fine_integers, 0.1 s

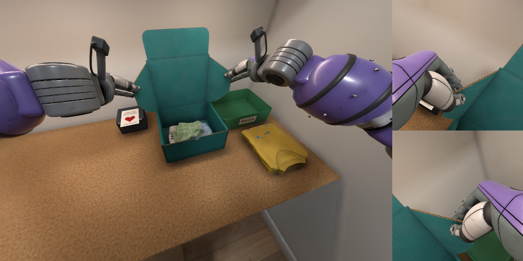R 663 -116 263, 49 66 -57, 80 -60 0, 0, tips 16 41 122, 20 56 124, 4 55 125, -12 59 121. L 567 191 262, 68 -45 -57, -55 -83 0, 0, tips 16 -41 123, 21 -57 125, 4 -55 124, -13 -59 121. Base. Head 0 46. Camera 186 0 464, 70 0 -72, 0 -100 0
66296,-11609,26281,-22050,-11077,-11522,0,1607,4142,12243,2032,5581,12434,441,5536,12474,-1201,5907,12103,56702,19070,26178,24636,-7433,12822,0,1649,-4127,12261,2083,-5696,12513,437,-5513,12390,-1258,-5858,12140,0,0,0,3,8016

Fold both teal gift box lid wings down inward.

65362,-10331,26076,-22788,-10134,-11854,0,1652,4681,12087,2092,5293,12308,455,5135,12314,-1197,5889,12096,56463,17216,26071,25008,-6801,13030,0,1604,-4222,12214,2085,-5645,12460,387,-5563,12392,-1258,-5763,12140,-4,18,1,3,8041
